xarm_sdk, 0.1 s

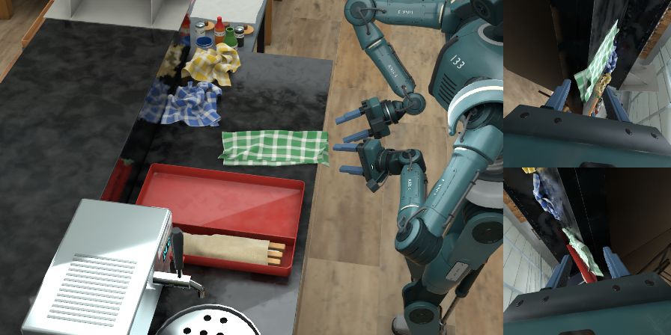R 368 -63 18, 89 25 -37, -40 4 -92, 59. L 366 69 28, 85 -38 -37, 34 -14 93, 60. Base. Camera 393 1603 1359, 10 -73 -67, -99 -15 1
right.set_servo_cartesian([367.6, -63.4, 18.0, -112.2, 7.8, -77.7])
right.set_gripper_position(459)
left.set_servo_cartesian([366.3, 69.1, 27.8, 111.4, 0.9, 65.9])
left.set_gripper_position(465)
base.move(0.0, 0.0, 0.0)

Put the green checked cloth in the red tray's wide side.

right.set_servo_cartesian([368.2, -63.1, 10.2, -108.3, 5.9, -74.8])
left.set_servo_cartesian([365.1, 66.6, 14.1, 108.2, 3.5, 69.3])
base.move(0.1, 0.0, 0.0)
